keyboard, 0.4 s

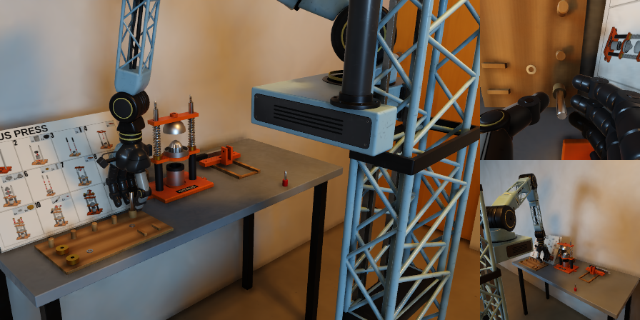R -295 569 1241, -5 100 4, -70 -6 71, 29, tips 0 -27 176, 30 25 178, 0 25 178, -30 25 178. Base. Camera 629, 0 34 94, 100 -1 0

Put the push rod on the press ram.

> x13 thumb 0 7 0 index 0 -6 0 middle 0 -8 0 ring 0 -7 0
